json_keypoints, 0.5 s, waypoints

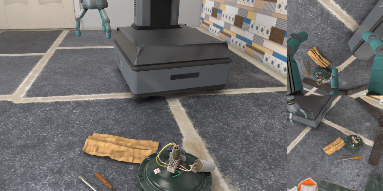R 200 -366 320, 0 0 -100, 1 100 0, 125, tips 0 -71 147, 61 35 147, -61 35 147. Camera 1191 -452 527, -86 24 -45, 27 96 1
{"arm": {"points": [200.5, -366.2, 440.4, 199.6, -439.1, 320.5, 201.2, -293.7, 320.3], "thumb": [0.0, -70.7, 146.9], "index": [61.2, 35.3, 147.1], "middle": [-61.2, 35.3, 147.1]}}

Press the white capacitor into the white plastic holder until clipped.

{"arm": {"points": [253.1, -386.0, 426.5, 241.2, -444.7, 308.8, 267.1, -337.5, 304.4], "thumb": [0.0, -58.2, 146.5], "index": [42.5, 24.8, 146.6], "middle": [-42.4, 24.8, 146.6]}}
